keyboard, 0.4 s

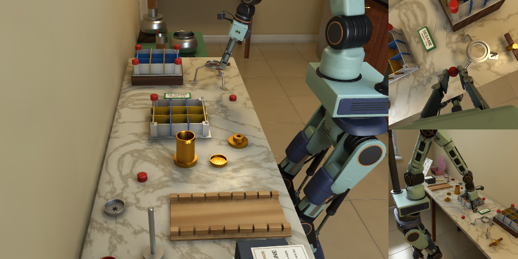R 129 574 1446, -32 95 4, 13 0 99, 28. Base. Camera 704, 1 53 85, 100 -1 0

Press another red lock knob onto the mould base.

> a38 s80 e2 x28
